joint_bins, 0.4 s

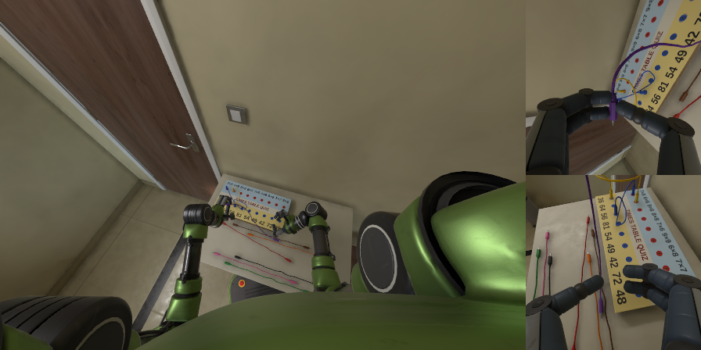R joints 18 -19 97 50 -107 5, 358 -131 151, 45 55 -70, 78 -62 1, 23, tips 0 -21 129, 12 20 130, -12 20 130. L joints -13 -15 117 13 -92 -9, 459 69 258, 67 -44 -60, -62 12 -78, 5, tips 0 12 127, 12 -10 130, -12 -10 130. Torso joints 802. Base. Camera 98 -16 1034, 52 -12 -84, -22 -98 0

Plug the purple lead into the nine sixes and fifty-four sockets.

209 125 85 141 118 42 47 128 128 128 128 128 128 128 128 128 81 140 150 102 125 149 0 128 128 128 128 128 128 128 128 128 128 128 128 128
